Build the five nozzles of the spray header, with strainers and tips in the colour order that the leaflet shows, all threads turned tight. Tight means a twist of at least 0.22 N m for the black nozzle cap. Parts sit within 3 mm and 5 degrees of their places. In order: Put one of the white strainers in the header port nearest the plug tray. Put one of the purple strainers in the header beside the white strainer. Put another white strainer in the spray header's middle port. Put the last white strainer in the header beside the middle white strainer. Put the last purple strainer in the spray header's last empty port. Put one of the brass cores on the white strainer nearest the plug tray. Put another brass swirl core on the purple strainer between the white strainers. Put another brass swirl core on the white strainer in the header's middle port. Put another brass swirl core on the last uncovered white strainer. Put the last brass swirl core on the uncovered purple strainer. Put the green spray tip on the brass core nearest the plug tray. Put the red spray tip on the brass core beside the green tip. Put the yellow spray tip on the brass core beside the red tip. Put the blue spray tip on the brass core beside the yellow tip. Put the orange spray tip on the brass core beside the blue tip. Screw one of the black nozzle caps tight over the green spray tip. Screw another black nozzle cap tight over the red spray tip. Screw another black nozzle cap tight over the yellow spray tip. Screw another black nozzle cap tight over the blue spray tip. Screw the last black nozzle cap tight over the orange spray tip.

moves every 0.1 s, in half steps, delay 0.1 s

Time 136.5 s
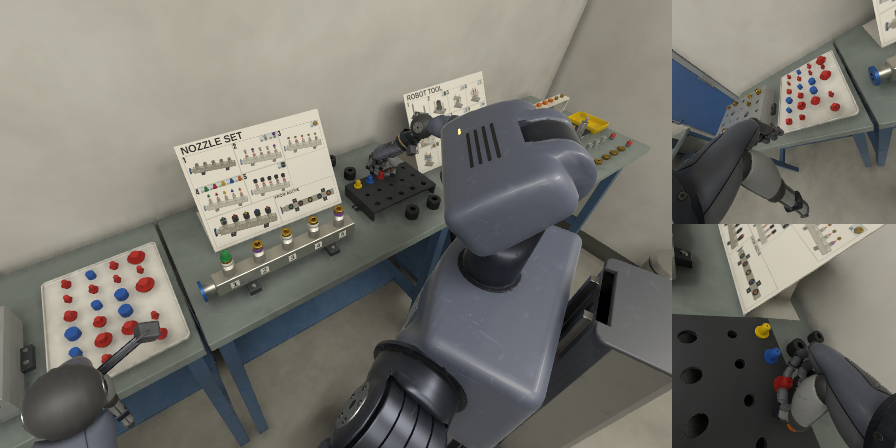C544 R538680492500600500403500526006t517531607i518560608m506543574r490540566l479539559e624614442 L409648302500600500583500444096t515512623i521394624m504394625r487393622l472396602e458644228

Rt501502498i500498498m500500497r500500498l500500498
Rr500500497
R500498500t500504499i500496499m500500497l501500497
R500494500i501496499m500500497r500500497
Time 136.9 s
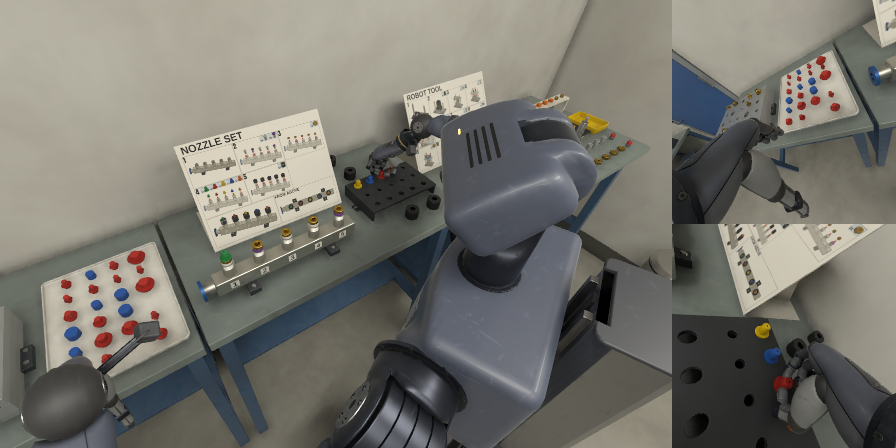C544 R538680492500600500403500526005t518532605i518559607m506544572r490540564l479539558e624614442 L409648302500600500583500444096t515512623i521394624m504394625r487393622l472396602e458644228

R500488500m500500497r500500497l501500498
R500482500t500503499m500500497l500500498
R500474500i501495498m500500497r499500497l500500498
R494462492
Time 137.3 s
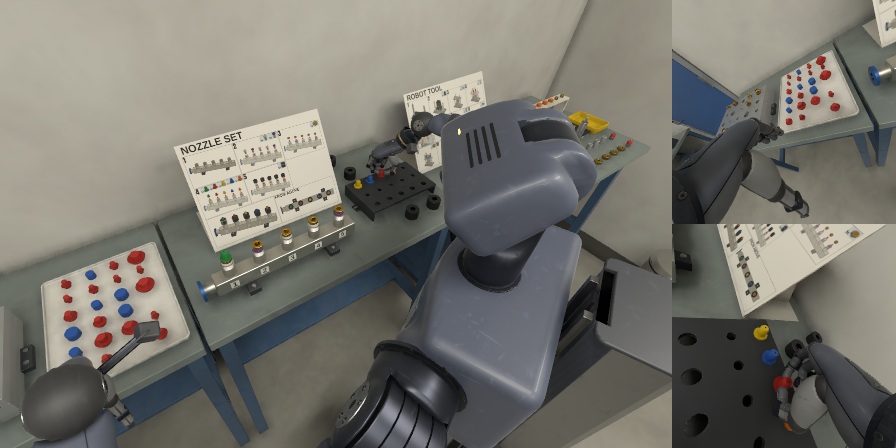C544 R538677492500600500403500526004t518533606i519559608m506544568r491540561l479539555e624613442 L409648302500600500583500444096t515512623i521394624m504394625r487393622l472396602e458644228

R483452483m500500497r500501498l500501498
R465446461
R448444444
R438450432m500501499r499501499l500501499
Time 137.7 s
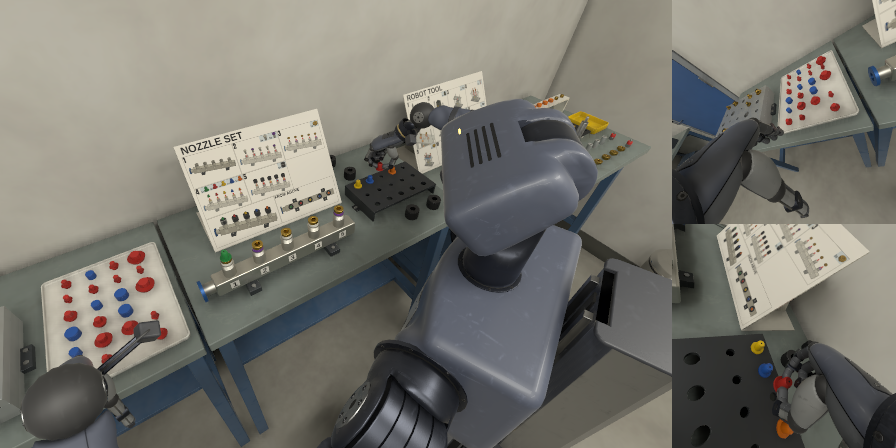C544 R533667486500600500403500526004t518533606i519559608m506544565r490541559l479540553e624613441 L409648302500600500583500444096t515512623i521394624m504394625r487393622l472396602e458644228

R434458428
R432466426
R432472424
R430476424e455500525
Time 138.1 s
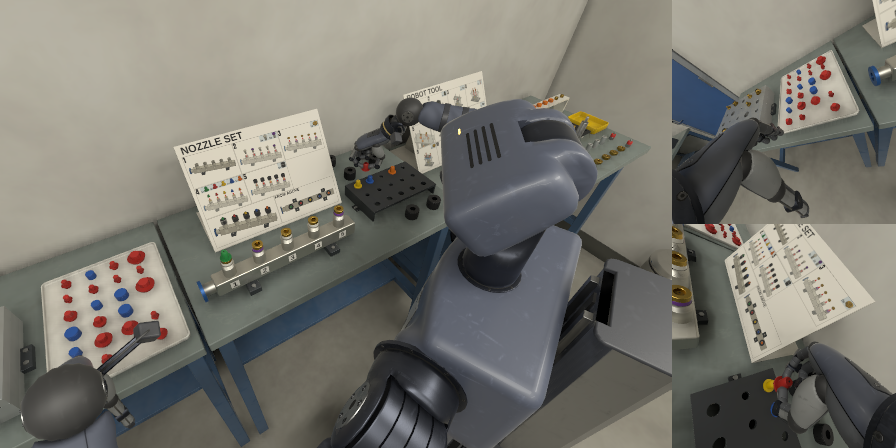C544 R519658471500600500403500526004t518533606i519559608m506545564r490542558l478541552e618614445 L409648302500600500583500444096t515512623i521394624m504394625r487393622l472396602e458644228

R430476424e449496528 Le500502502
R429480422
R429482422
R427484422
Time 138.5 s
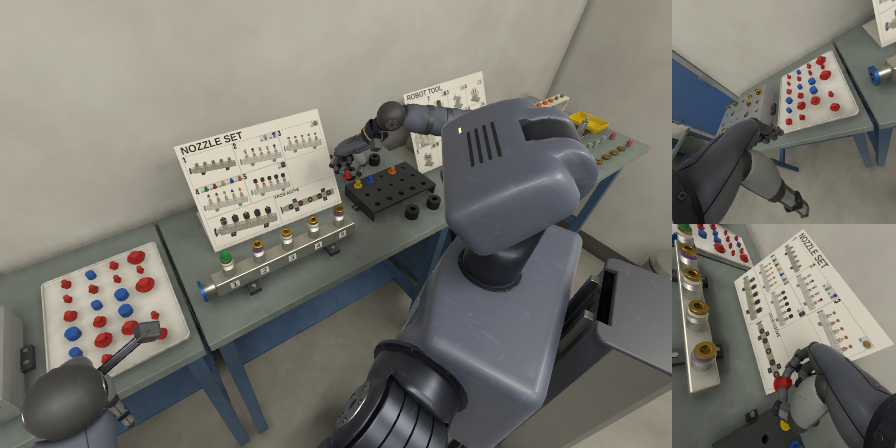C544 R504654454500600500403500526004t518533606i519559608m506545564r490542558l478541552e606613451 L409648302500600500583500444096t515512623i521394624m504394625r487393622l472396602e458644228

R429484422500498500500
R429486422
R429490420e406488515
R427490422
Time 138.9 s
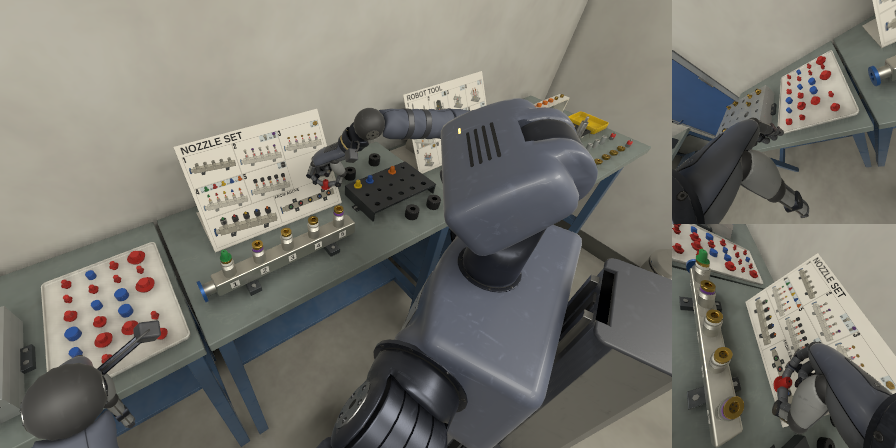C544 R489651438500600500403500525004t518533606i519559608m506545564r490542558l478541552e587612455 L409648302500600500583500444096t515512623i521394624m504394625r487393622l472396602e458644228

R427492422
R429494420
R429496420
R429498422e397490483
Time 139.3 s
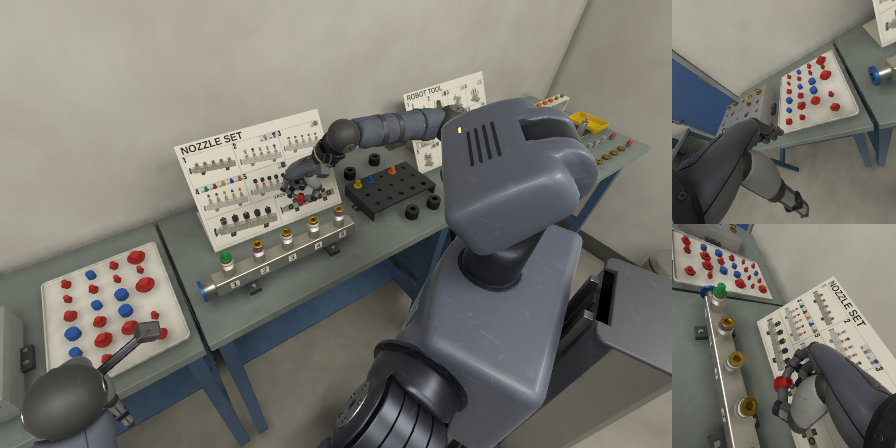C544 R474649421500600500403500525004t518533606i519559608m506545564r490542558l478541552e565611455 L409648302500600500583500444096t515512623i521394624m504394625r487393622l472396602e458644228

R427500422
R429506422
R434512424
R446518440
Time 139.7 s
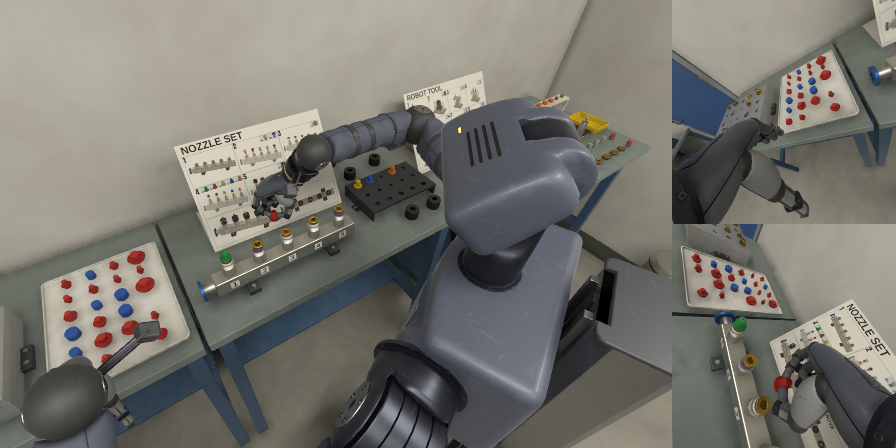C544 R459650404501600500403501525004t518533606i519559608m506545564r490542558l478541552e543610448 L409648302500600500583500444096t515512623i521394624m504394625r487393622l472396602e458644228

R463524457
R481528479e478510489
R496526494e496506498
R500518502
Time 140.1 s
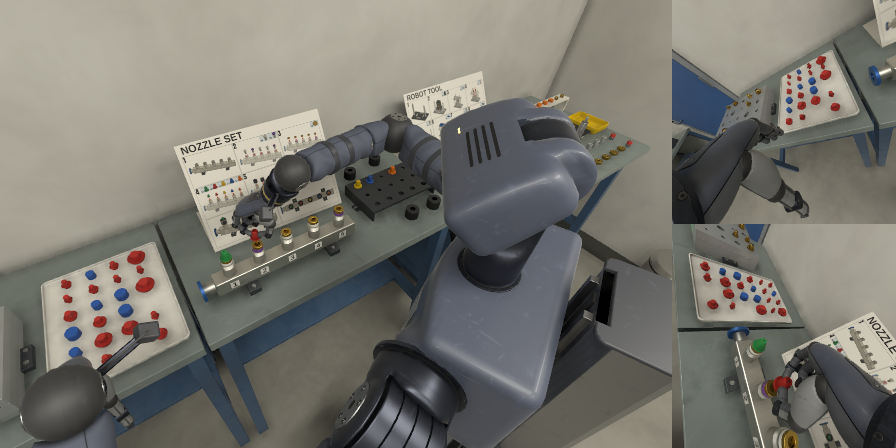C544 R452655396501600500403501525004t518533606i519559608m506545564r490542558l478541552e536612444 L409648302500600500583500444096t515512623i521394624m504394625r487393622l472396602e458644228

R500512500
R500506500
hold
hold
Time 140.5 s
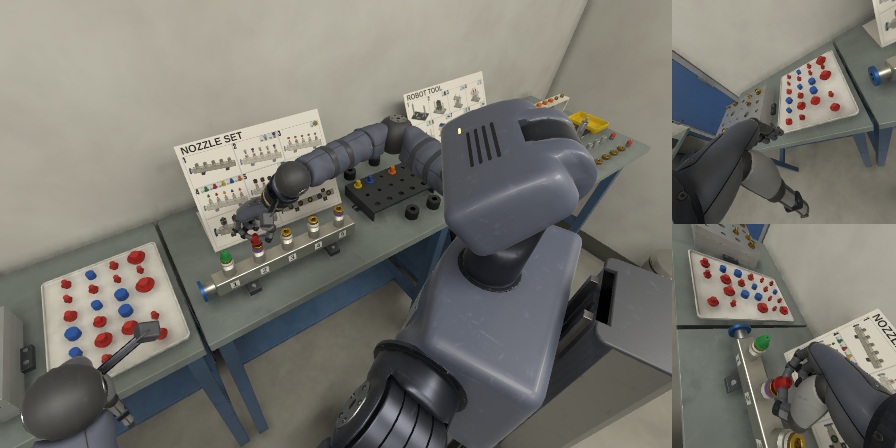C544 R452657396500600500403500525004t518533606i519559608m506545564r490542558l478541552e536613445 L409648302500600500583500444096t515512623i521394624m504394625r487393622l472396602e458644228

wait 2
R500502500
R500506502
R500508502
R500508502
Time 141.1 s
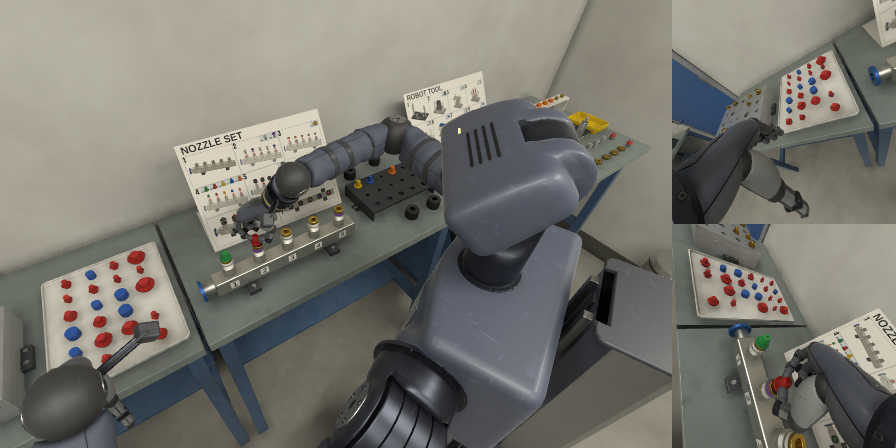C544 R452658396500600500403500525004t518533606i519559608m506545564r490542558l478541552e536613445 L409648302500600500583500444096t515512623i521394624m504394625r487393622l472396602e458644228

R500510500
R500510500
hold
hold
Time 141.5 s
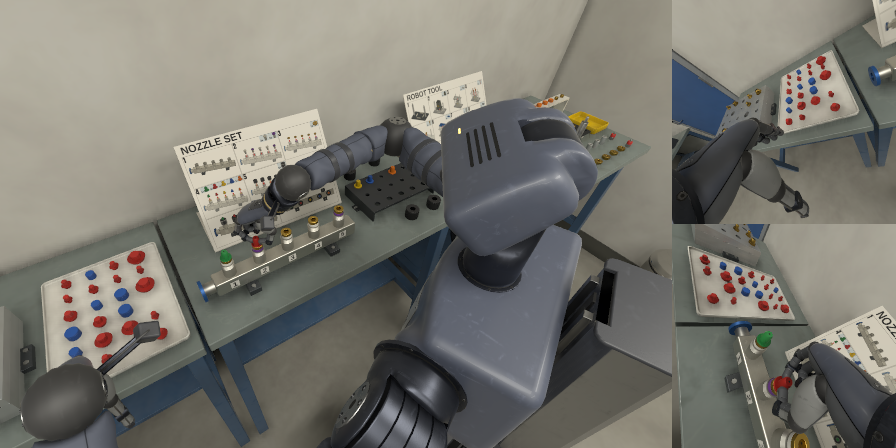C544 R452660396500600500403500525004t518533606i519559608m506545564r490542558l478541552e536614445 L409648302500600500583500444096t515512623i521394624m504394625r487393622l472396602e458644228

hold
Rt500501500i500497499
R502502500500502500500t500501500i500499500
Rt500498500i500502500
R500502500t500497500i500503500
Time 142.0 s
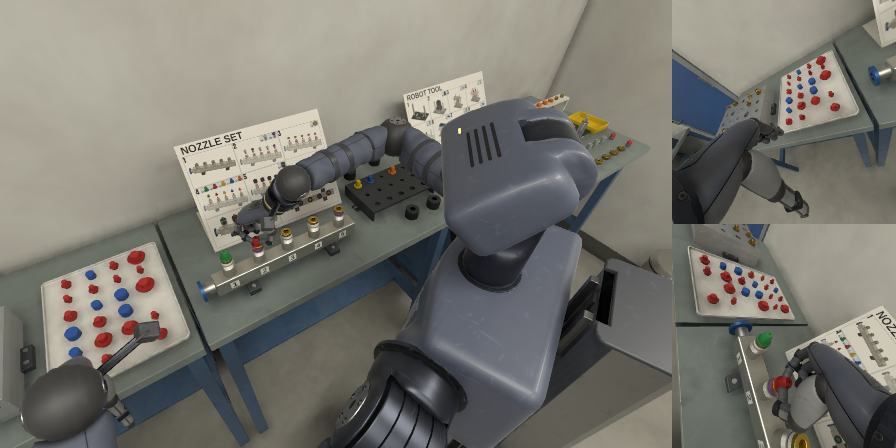C544 R452660396500600500403500526005t518533607i519560608m506545564r490542558l478541552e536614445 L409648302500600500583500444096t515512623i521394624m504394625r487393622l472396602e458644228

Rt500496500i500504500
R500500500t500494501i499507500m500499502r500500502l500500502
R500492500t500497500i499508500m500499505r500499504
R500484500i498507500m500500506l500498505
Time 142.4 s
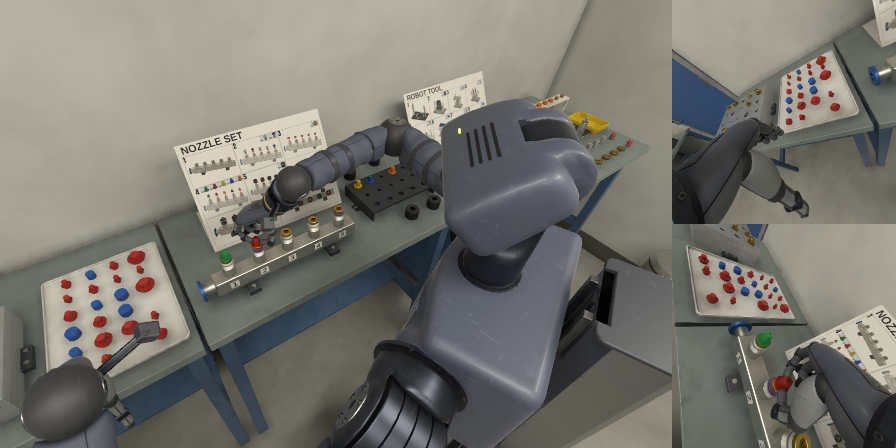C544 R452660396500600500403500526012t518527607i518565608m506544565r490542559l478541553e536614445 L409648302500600500583500444096t515512623i521394624m504394625r487393622l472396602e458644228

R500472500i499502500m500500506r500500504
R502464504i500499500m500500505r500501503l501499504
R515462518i500498500r500500502l501499502
R529466535m500500502r500500502l501500502
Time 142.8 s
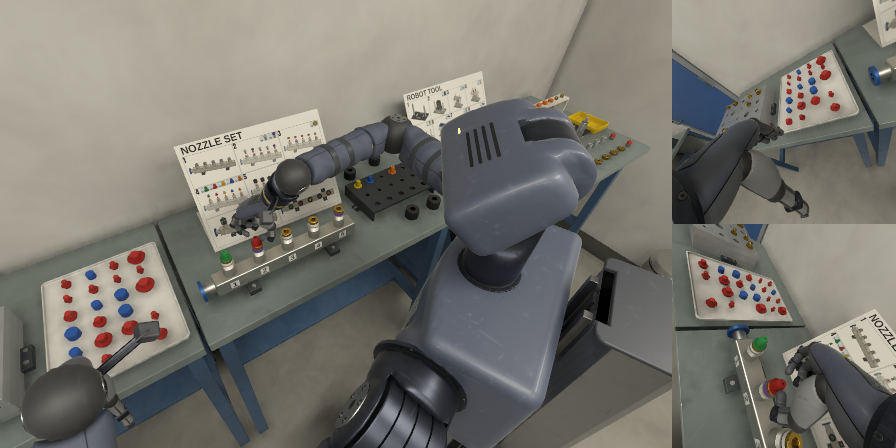C544 R452654397500600500403500526014t518527607i517568608m506544573r490541564l478539558e538611445 L409648302500600500583500444096t515512623i521394624m504394625r487393622l472396602e458644228

R546474557
R558484572m500500501r500499501e585490535
R565492580r500499501
R567498580
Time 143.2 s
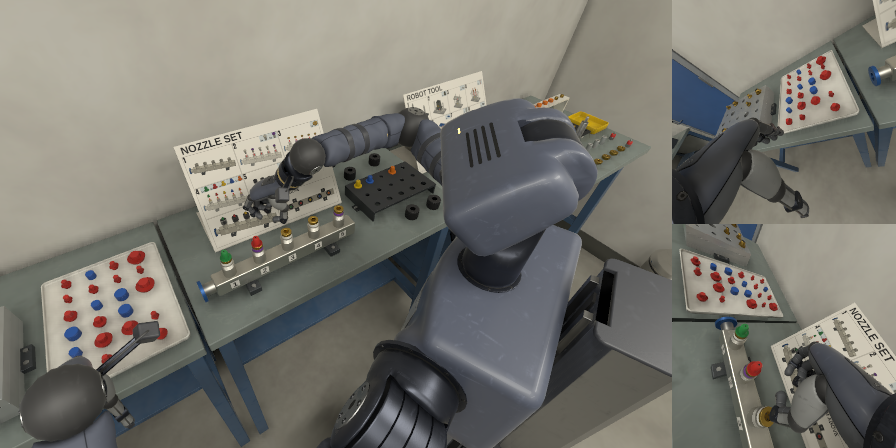C544 R462649410500600500403500526014t518527607i517567608m506543574r490541565l479539559e554610452 L409648302500600500583500444096t515512623i521394624m504394625r487393622l472396602e458644228

R567502580
R567504580
R567508580
R567510580
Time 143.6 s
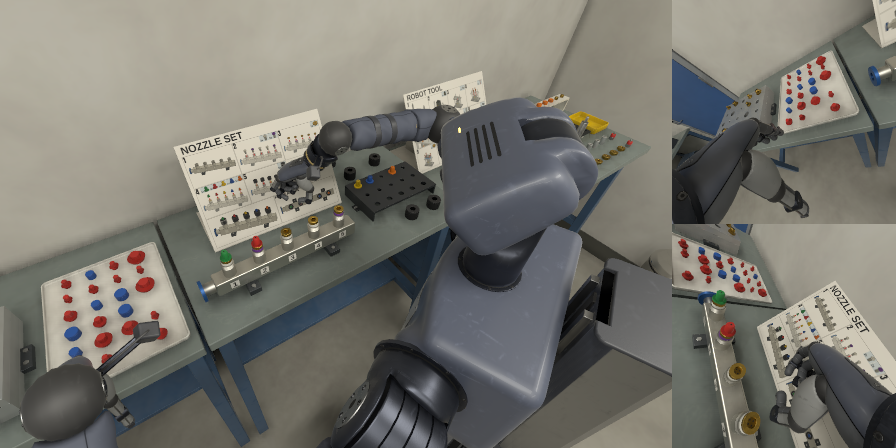C544 R477650427500600500403500526014t518527607i517567608m506543574r490540566l479539559e576612456 L409648302500600500583500444096t515512623i521394624m504394625r487393622l472396602e458644228

R565512580
R565514580500498500500
R565514580
R565518580
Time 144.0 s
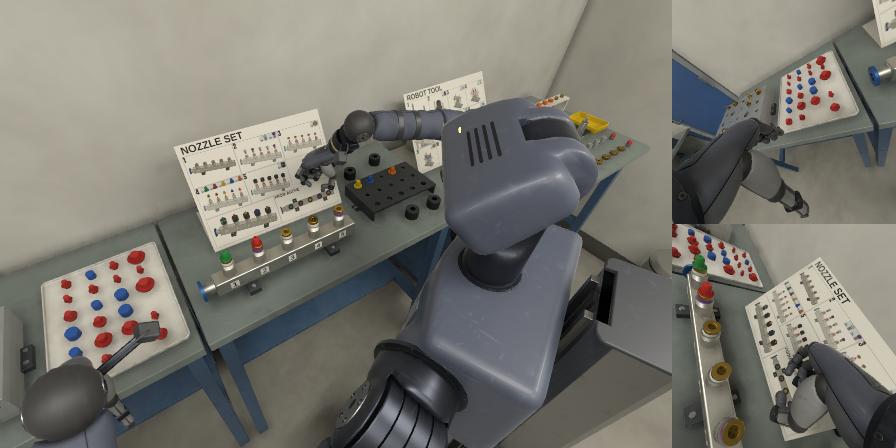C544 R490652444500600500403500525014t518527607i517567608m506543574r490540566l479539559e595614454 L409648302500600500583500444096t515512623i521394624m504394625r487393622l472396602e458644228

R565522578
R565524578
R563528578
R560534576
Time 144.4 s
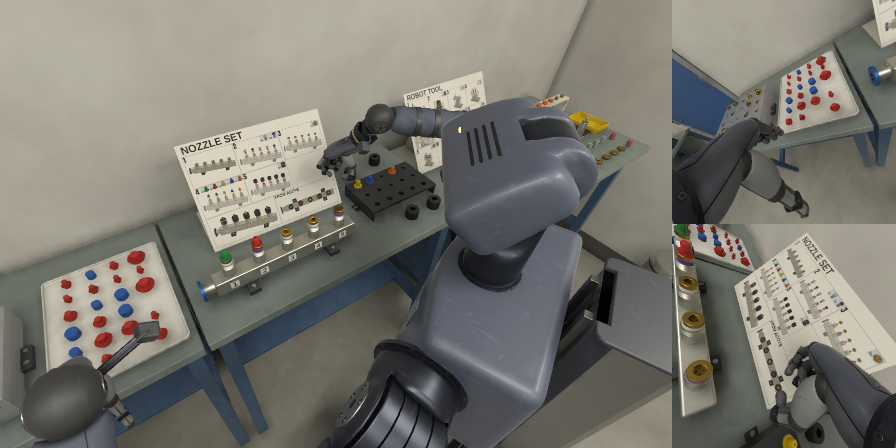C544 R502656459500600500403500525014t518527607i517567608m506543574r490540566l479539559e606615451 L409648302500600500583500444096t515512623i521394624m504394625r487393622l472396602e458644228

R558542572
R556548566
R544556551
R527558533
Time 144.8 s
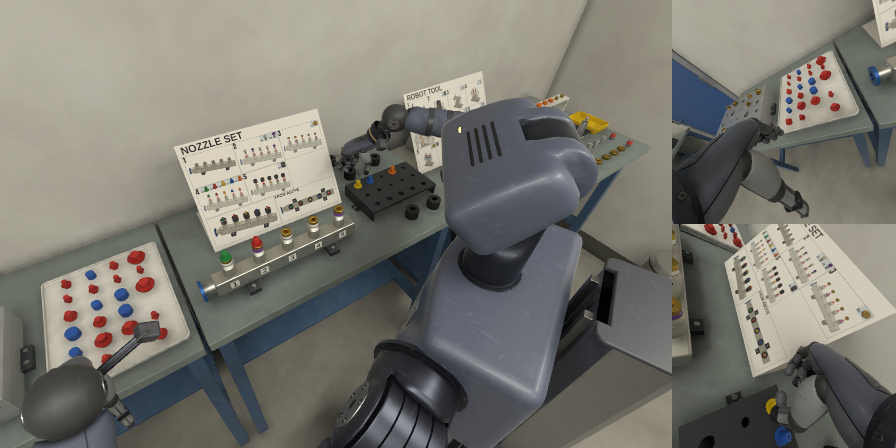C544 R516666476500600500403500525014t518527607i517567608m506543574r490540566l479539559e616615447 L409648302500600500583500444096t515512623i521394624m504394625r487393622l472396602e458644228

R511552516
R504542506
R500530500
R500522498
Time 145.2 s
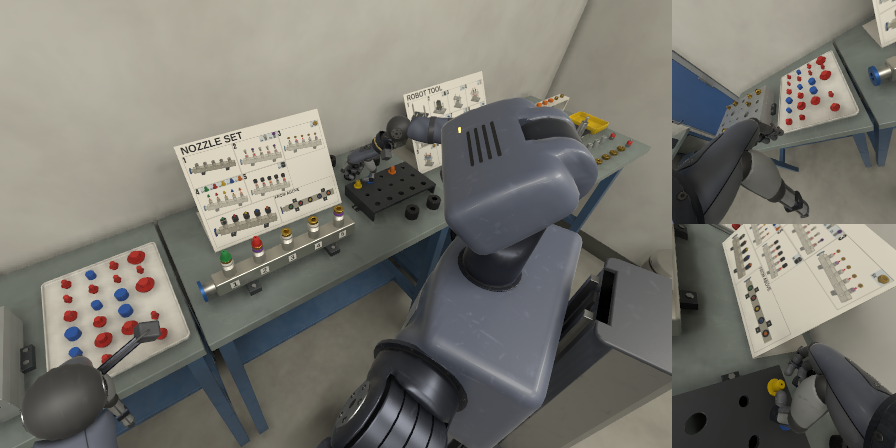C544 R518677479500600500403500525014t518527607i517567608m506543574r490540566l479539559e615616447 L409648302500600500583500444096t515512623i521394624m504394625r487393622l472396602e458644228

R500516498
R500512500
hold
hold
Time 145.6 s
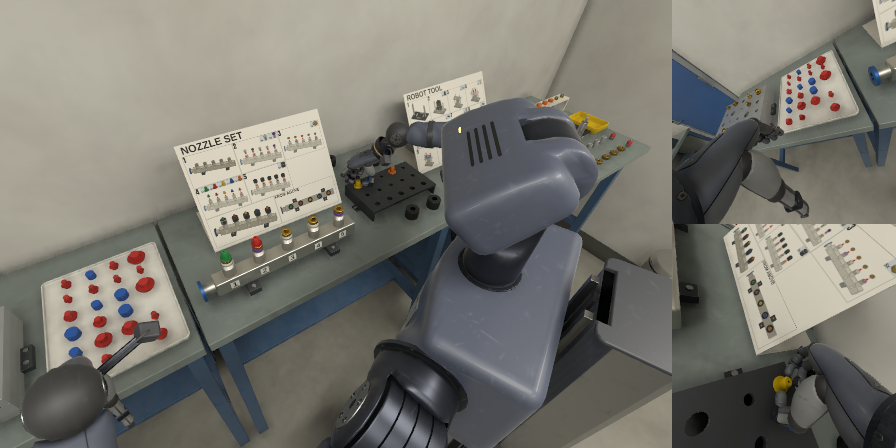C544 R518680479500600500403500525014t518527607i517567608m506543574r490540566l479539559e615616447 L409648302500600500583500444096t515512623i521394624m504394625r487393622l472396602e458644228

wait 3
Rt500505500i501495500
R500498500500502500500
Ri501495500
Ri500495500
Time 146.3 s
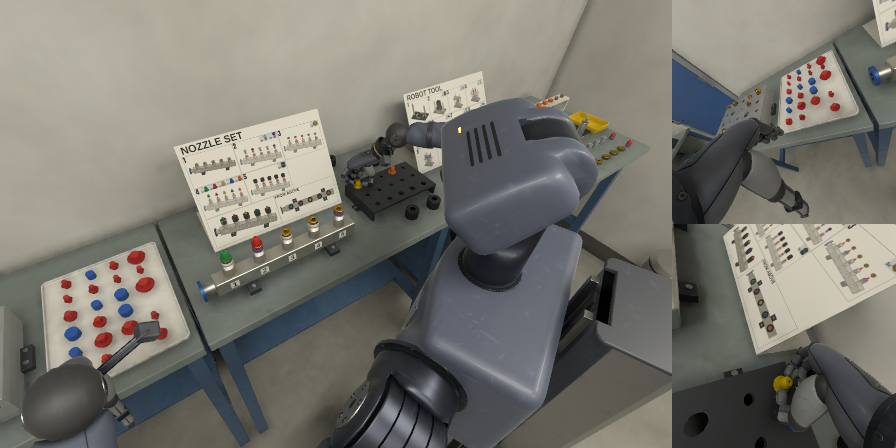C544 R518680479500600500403500526008t518531607i518563608m506543574r490540566l479539559e615616447 L409648302500600500583500444096t515512623i521394624m504394625r487393622l472396602e458644228

Ri500495500
Rt500501500i500495500
Rt500499499i500499499
Rt500502498i500498498m500500497r500501498l500500498
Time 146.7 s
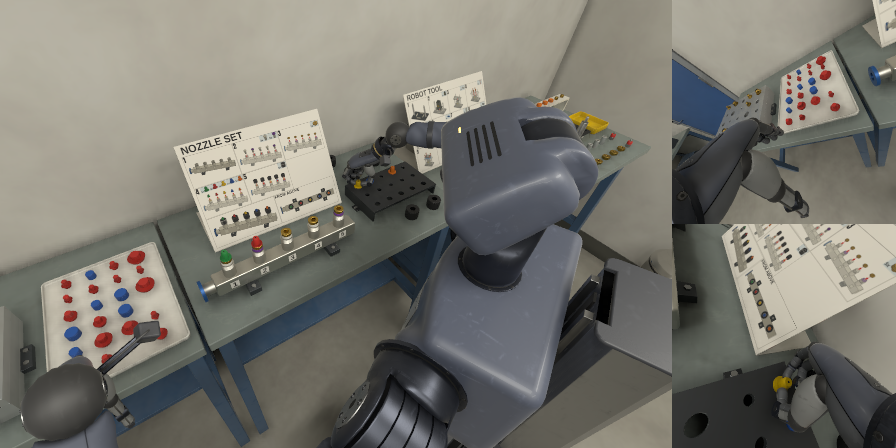C544 R518680479500600500403500526005t518531607i518559608m506543574r490540566l479539559e615616447 L409648302500600500583500444096t515512623i521394624m504394625r487393622l472396602e458644228

Rr500500497
Rt501504499i501496499m500500497l501500497
R500496500m500500497r500500497
R500490500m500500497r500500497l501501498
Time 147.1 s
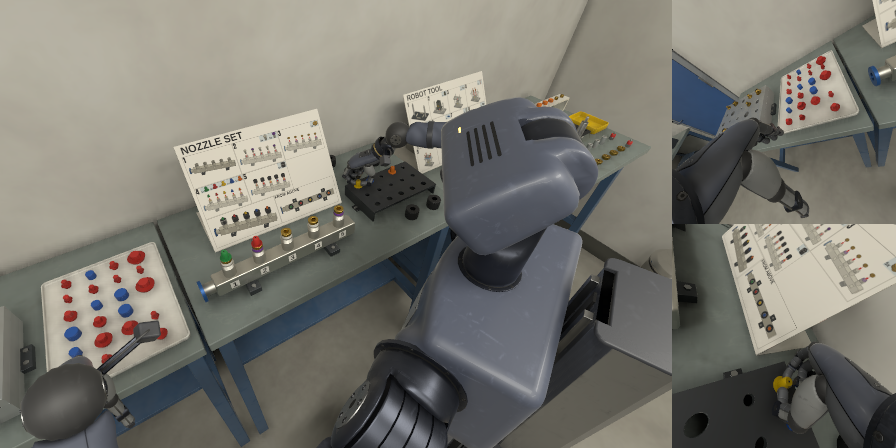C544 R518680479500600500403500526004t518532606i518559608m506544571r490540563l479539557e615616447 L409648302500600500583500444096t515512623i521394624m504394625r487393622l472396602e458644228

R500482500t500504499i501496498m500500497l500500498
R500474498m500500497r500500497l500500498
R494460490
R485446480t500503498m500500497r500501498l500501498
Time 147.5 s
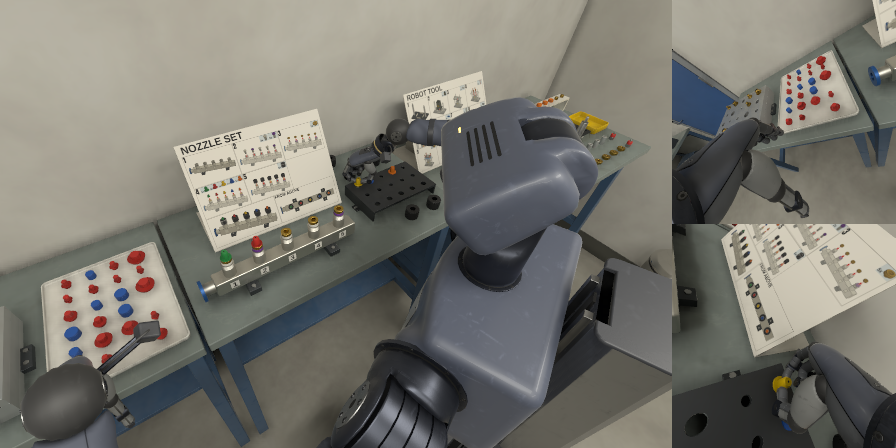C544 R518675479500600500403500526004t518533607i519559608m507544567r490540560l479539554e616615447 L409648302500600500583500444096t515512623i521394624m504394625r487393622l472396602e458644228

R471438459
R456436437
R445444422m500501499r500501499l500501499e468492515 Le500502500
R441454418
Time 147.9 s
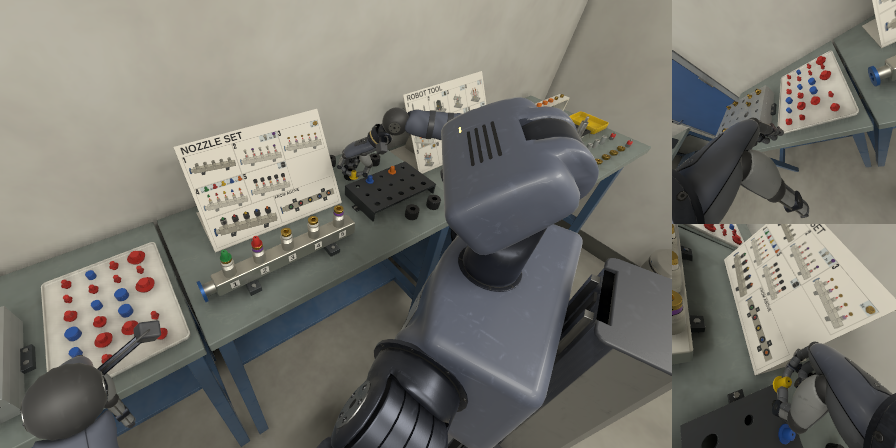C544 R511662469500600500403500526004t518533606i519559608m507544565r490541559l479540553e612614448 L409648302500600500583500444096t515512623i521394624m504394625r487393622l472396602e458644228

R439462414
R439470412
R437474412
R437476412500498500500
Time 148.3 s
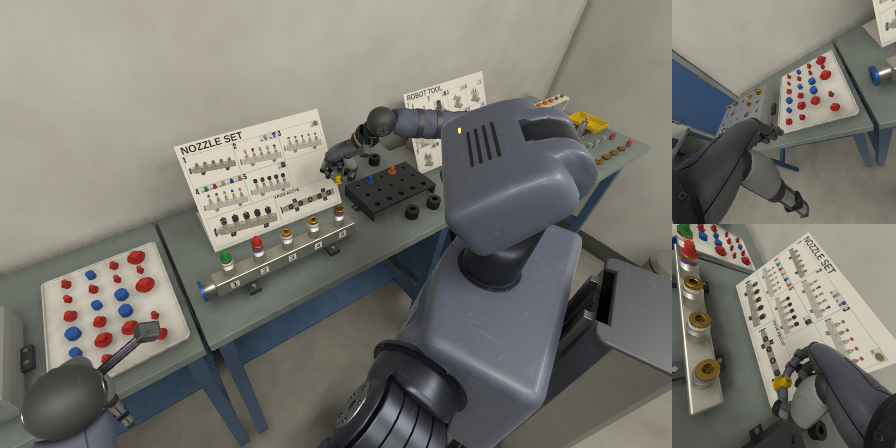C544 R498655450500600500403500526004t518533606i519559608m507545564r490542558l478541552e600614453 L409648302500600500583500444096t515512623i521394624m504394625r487393622l472396602e458644228

R437480410
R437484410e410488513
R437488410
R437490410
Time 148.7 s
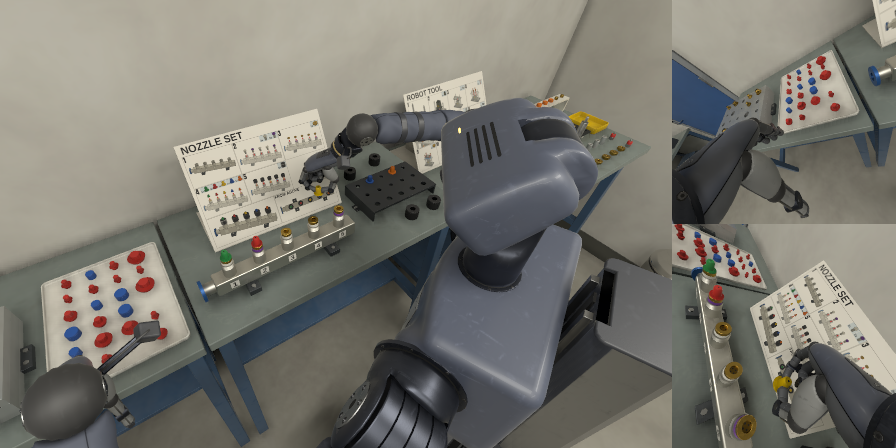C544 R485651431500600500403500525004t518533606i519559608m507545564r490542558l478541552e580612456 L409648302500600500583500444096t515512623i521394624m504394625r487393622l472396602e458644228

R435496408
R437504412
R450516430e413498485
R466524449e440502486
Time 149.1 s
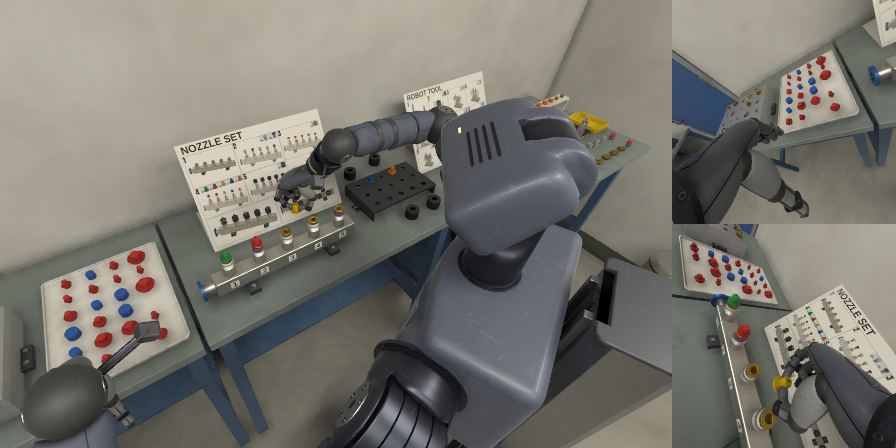C544 R472651412500600500403500525004t518533606i519559608m507545564r490542558l478541552e559612454 L409648302500600500583500444096t515512623i521394624m504394625r487393622l472396602e458644228

R483526475e474508495
R496526492
R502520500
R502512500
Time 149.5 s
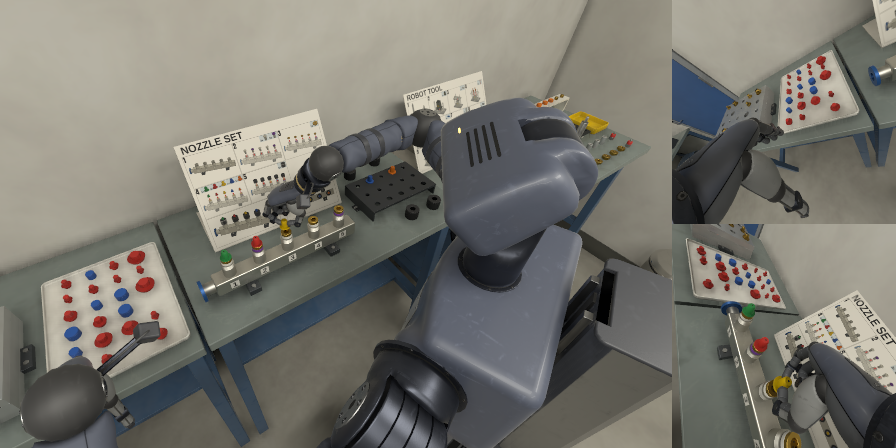C544 R469656407500600500403500525004t518533606i519559608m507545564r490542558l478541552e555613453 L409648302500600500583500444096t515512623i521394624m504394625r487393622l472396602e458644228

R500504500
hold
R500500500t501502499i500495497r500501499
hold
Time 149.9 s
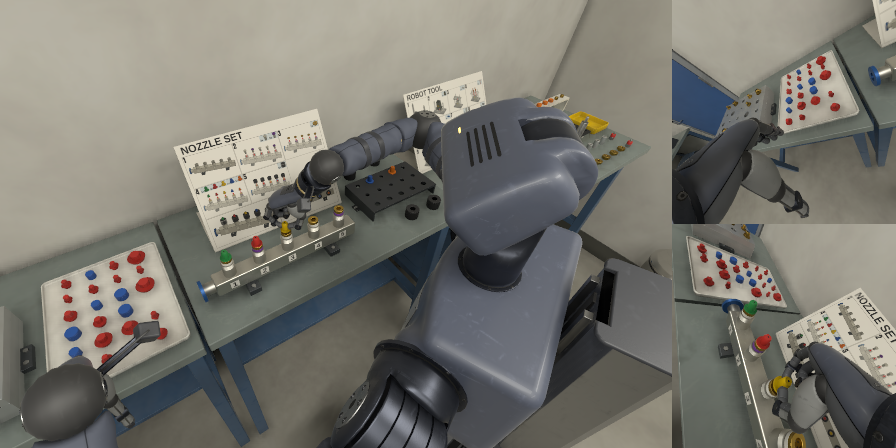C544 R469657407500600500403500525004t518533606i519559608m507545564r490542558l478541552e555614453 L409648302500600500583500444096t515512623i521394624m504394625r487393622l472396602e458644228

hold
R500502502
R498504504
R498508504
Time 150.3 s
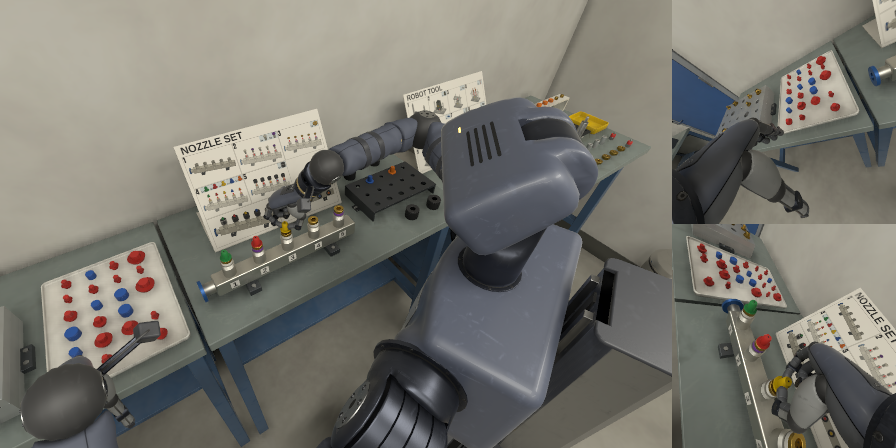C544 R469658407500600500403500525004t518533606i518559608m507545564r490542557l478541552e555614453 L409648302500600500583500444096t515512623i521394624m504394625r487393622l472396602e458644228

R500510502
R502510500
R502510500
R500506500
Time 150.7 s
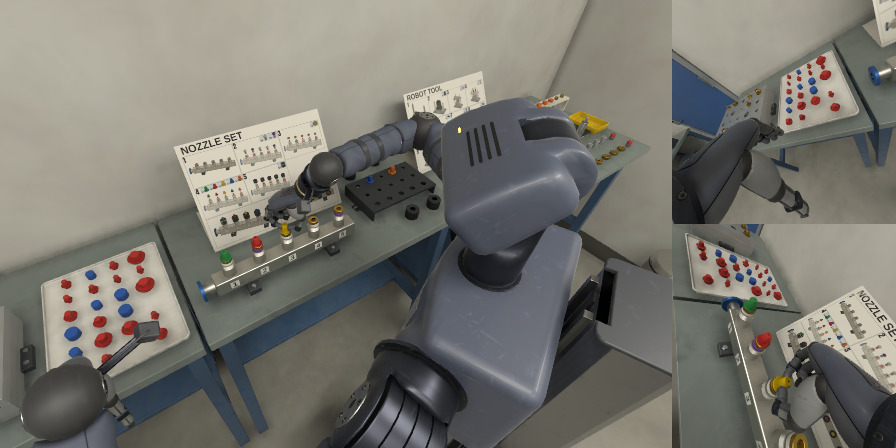C544 R468660408500600500403500525004t519533606i518559608m507545564r490542557l478541552e556615453 L409648302500600500583500444096t515512623i521394624m504394625r487393622l472396602e458644228

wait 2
Rt500501499i500498499
R500502500500502500500t500500501i500499500
Rt500498500i500501500
Rt500496501i500503500
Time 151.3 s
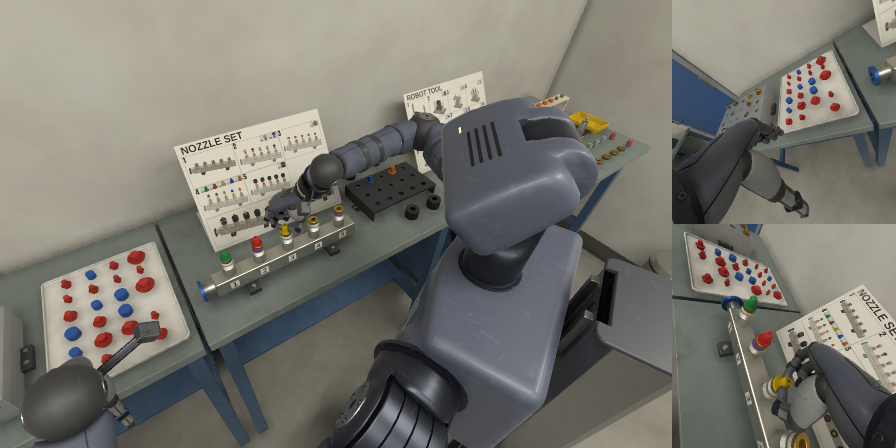C544 R468660408500600500403500526005t519532607i518560608m507545564r490542557l478541552e555615453 L409648302500600500583500444096t515512623i521394624m504394625r487393622l472396602e458644228

Rt500496500i500504500
R500500500t499495500i499506500m500499502r500500502l500500502
R500492500t499495500i499506500m500499505l500499504
R500482500i499505500m500500506r500498506
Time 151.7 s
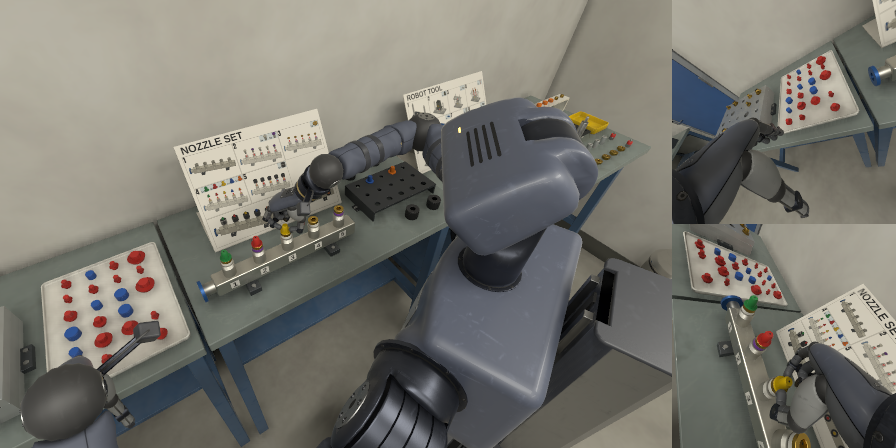C544 R468660408500600500403500526013t518527606i517566608m507544566r490542559l478541554e555615453 L409648302500600500583500444096t515512623i521394624m504394625r487393622l472396602e458644228

R500472500t499500500i500502500m500500506l500500503
R502464502m500500505r500500504l501499503
R515462518i500499500r500500502l501499503
R529466539m500500502r500500502
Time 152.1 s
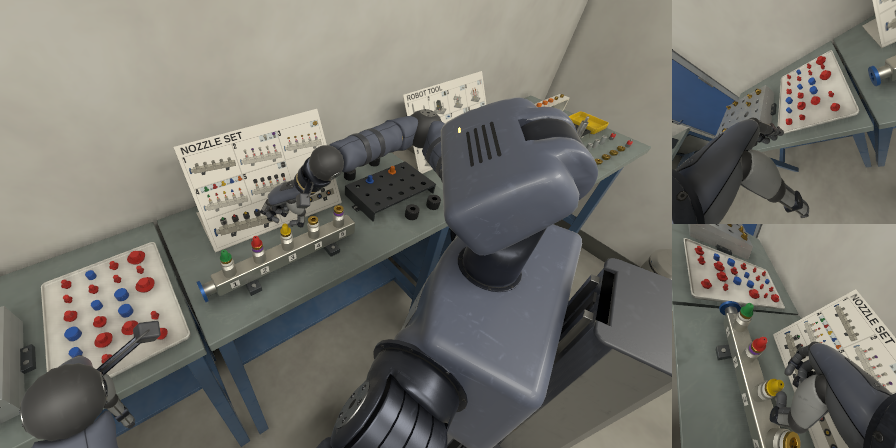C544 R469653409500600500403500526015t517526606i517568607m507544573r490541564l479540558e557612453 L409648302500600500583500444096t515512623i521394624m504394625r487393622l472396602e458644228

R548476561
R560486576r500500502l500500501e596496513
R567494584e604498507
R567498584e606502501
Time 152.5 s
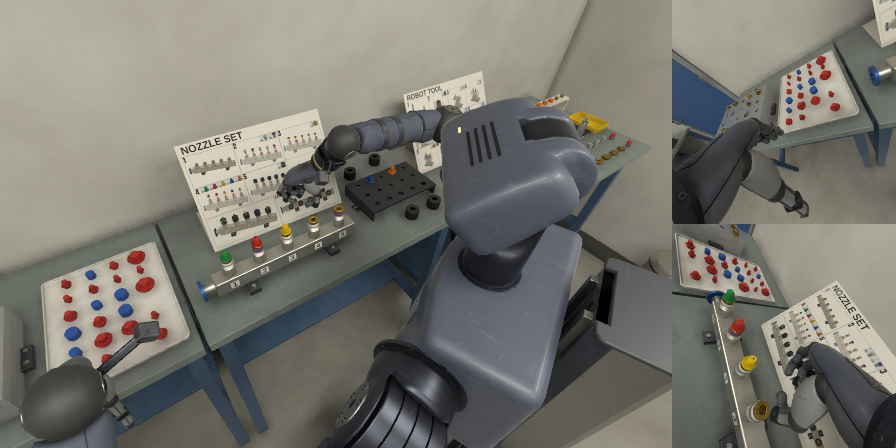C544 R481649424500600500403500526014t517527606i517567607m507544574r490541566l479539559e576611456 L409648302500600500583500444096t515512623i521394624m504394625r487393622l472396602e458644228

R567504584r500499500e600506493
R567506584e596506487
R567510584e590506483
R565512584e583504479
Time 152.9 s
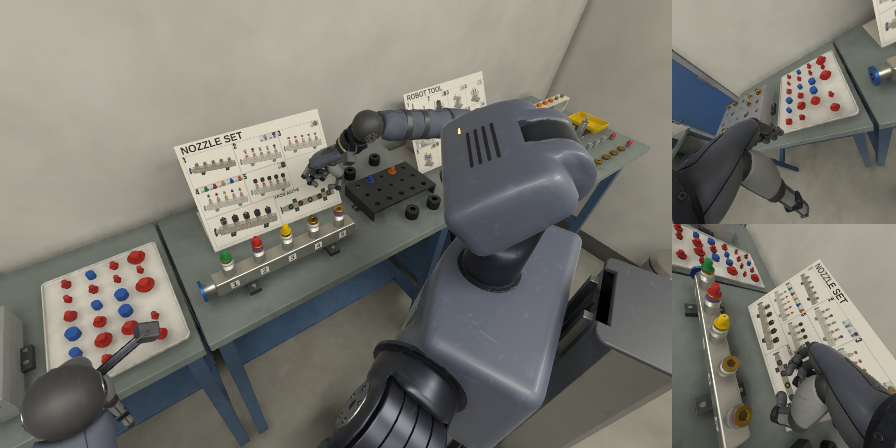C544 R495651442500600500403500526014t517527606i517567607m507544574r490540566l479539560e597613453 L409648302500600500583500444096t515512623i521394624m504394625r487393622l472396602e458644228

R565516584
R565518584500498498500
R565522582
R565524582500500500500
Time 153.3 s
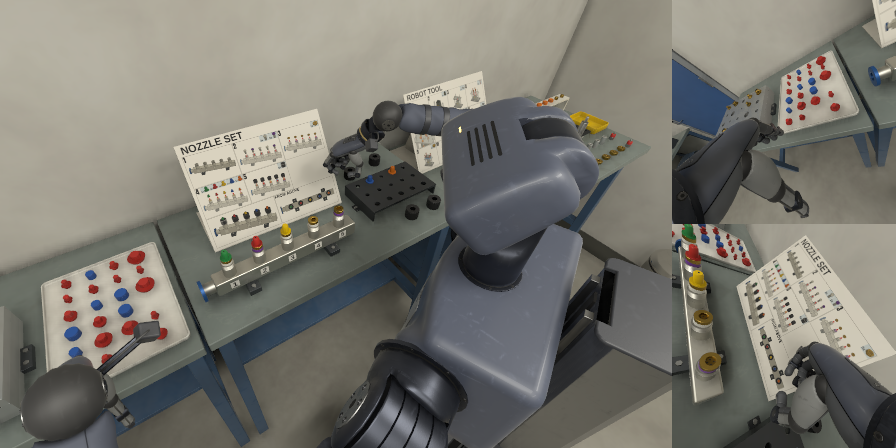C544 R509654460500600500403500525014t517527606i517567607m507544574r490540566l479539560e612613449 L409648302500600500583500444096t515512623i521394624m504394625r487393622l472396602e458644228

R565530582
R563534580
R560542576
R554550570
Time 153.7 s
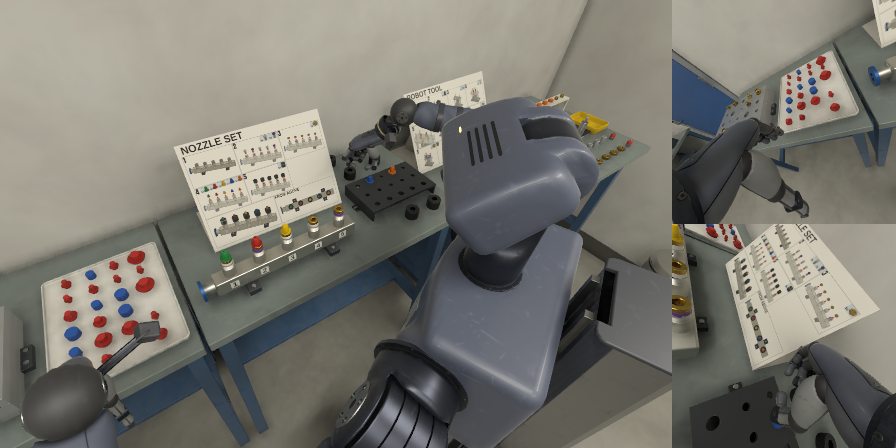C544 R522662477500600500403500525014t517527606i517567607m507544574r490540566l479539560e620613444 L409648302500600500583500444096t515512623i521394624m504394625r487393622l472396602e458644228

R542558555
R527560535
R515554518
R504542504
